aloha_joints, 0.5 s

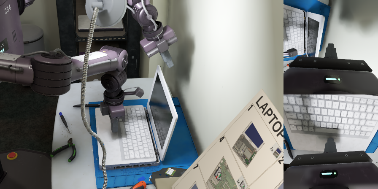R joints 88 0 -109 77 -71 2 137, 455 52 50, 0 0 -100, 50 -86 0, 0. L joints 111 33 -106 90 -79 -8 -94, 614 187 264, 43 16 -89, 76 47 45, 0. Torso joints 559. Base. Camera 718 -893 916, -14 79 -59, 98 21 4
[1.943, 0.570, -1.849, 1.568, -1.383, -0.146, -1.636, 0.00, 1.536, -0.007, -1.903, 1.336, -1.239, 0.039, 2.398, 0.00, 0.559, 0.000, 0.000, 0.000]

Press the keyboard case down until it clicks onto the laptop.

[1.941, 0.568, -1.850, 1.562, -1.381, -0.145, -1.640, 0.00, 1.495, -0.024, -1.927, 1.291, -1.210, 0.020, 2.375, 0.00, 0.559, 0.000, 0.000, 0.000]
